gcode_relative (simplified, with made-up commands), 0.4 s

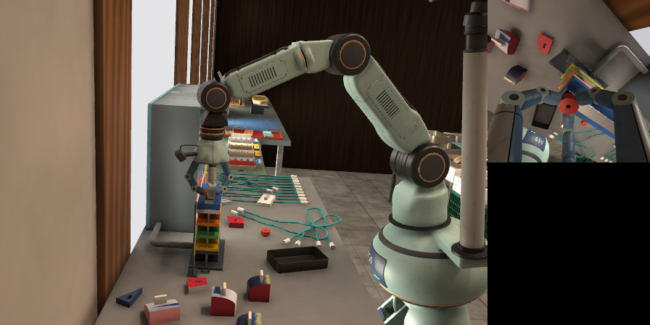R 533 130 197, -1 1 -100, 16 -99 -1, 24, tips 0 -20 132, 16 10 132, -18 10 132. Base. Camera 468 1254 577, -1 -97 -25, -100 0 7

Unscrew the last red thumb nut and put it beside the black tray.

G91 G1 X0.7 Y-0.7 Z-0.8 A0.1 B-0.5 C50.6 S8.8
